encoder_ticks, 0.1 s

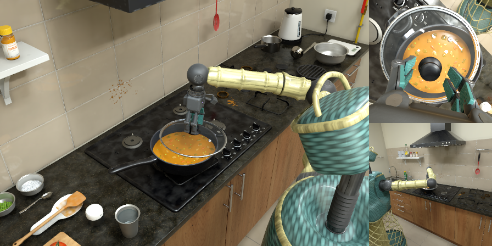R joints 152 87 38 109 -81 -94 21, 583 -586 179, 4 8 -100, 0 100 8, 75. Torso joints 630. Base. Camera 162 608 1098, 29 -76 -58, -94 -35 -1
3774,3042,2476,3292,1124,978,2291,75,630,0,0,2048

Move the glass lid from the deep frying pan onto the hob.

3771,3043,2474,3294,1121,984,2292,75,630,0,0,2048
